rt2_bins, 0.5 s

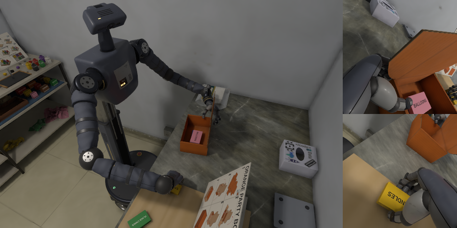R 532 -288 924, 1 0 -100, -9 100 0, 48, tips 15 12 125, 21 75 126, 4 76 125, -13 74 122, -27 71 109. L 563 187 985, -5 -97 -25, -99 2 14, 59, tips 16 -10 125, 21 -83 125, 4 -84 126, -13 -84 121, -28 -86 109. Base. Camera 794 -743 1875, -35 66 -67, 89 45 -3

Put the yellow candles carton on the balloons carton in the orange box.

0 129 133 163 128 128 120 173 128 138 126 127 124 127 128 125 127 128 128 127 128 128 128 128 128 128 128 128 128 106 129 127 128 128 128 128 128 128 128 128 128 128 128 128 128 128 128 128
